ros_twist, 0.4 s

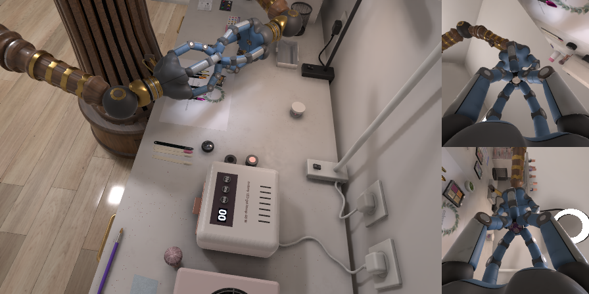R 638 39 909, 2 100 0, 70 -1 72, 26, tips 0 -24 178, 22 -5 177, 7 22 177, -19 5 175. L 634 67 911, 1 -100 0, 23 1 -97, 22, tips 0 21 178, 20 -2 176, -4 -20 177, -22 3 178. Camera 1131 -360 1442, -40 38 -84, 61 79 7

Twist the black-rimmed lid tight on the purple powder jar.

right_twist: {linear: {x: -0.001, y: -0.001, z: 0.002}, angular: {x: 0.00, y: 0.00, z: 0.00}}
right_gripper: {position: 0.009}
right_thumb: {thumb_x: 0.000, thumb_y: 0.000, thumb_z: 0.000}
right_index: {index_x: 0.000, index_y: 0.000, index_z: 0.000}
right_middle: {middle_x: 0.000, middle_y: 0.000, middle_z: 0.000}
right_ring: {ring_x: 0.000, ring_y: 0.000, ring_z: 0.000}
left_twist: {linear: {x: 0.000, y: 0.000, z: 0.001}, angular: {x: 0.00, y: -0.27, z: 0.00}}
left_gripper: {position: 0.007}
left_thumb: {thumb_x: 0.000, thumb_y: 0.000, thumb_z: 0.000}
left_index: {index_x: 0.000, index_y: 0.000, index_z: 0.000}
left_middle: {middle_x: 0.000, middle_y: 0.000, middle_z: 0.000}
left_ring: {ring_x: 0.000, ring_y: 0.000, ring_z: 0.000}
